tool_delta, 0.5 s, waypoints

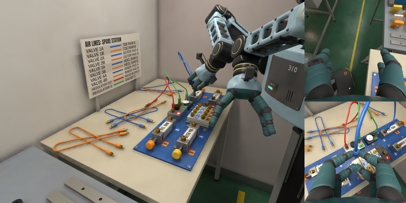R 190 282 812, -32 77 56, 87 0 49, 7, tips 19 -9 129, 19 14 131, -19 5 130, -19 -4 130. L 220 252 413, -22 77 -60, -94 0 35, 112, tips 19 66 131, 19 -66 131, -19 -66 131, -19 66 131. Base. Camera 495, -1 40 92, 100 2 0

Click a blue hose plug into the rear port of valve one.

R433507569500514500493t500528482i500454462m500461463r500539463 L500500500 B500499500
